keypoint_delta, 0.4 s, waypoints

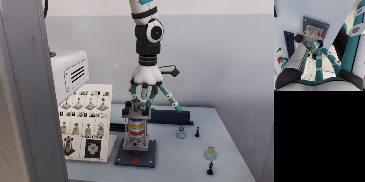R 29 291 669, -3 100 4, -71 0 -71, 15, tips 0 -12 148, 113 -36 129, 5 18 149, -10 12 149, -113 -37 129. Base. Camera 520, 0 34 94, 100 1 0

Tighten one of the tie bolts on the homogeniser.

R487456513485500492533500489t500502499i501500499m503491498r502497498l500500500 B500500500
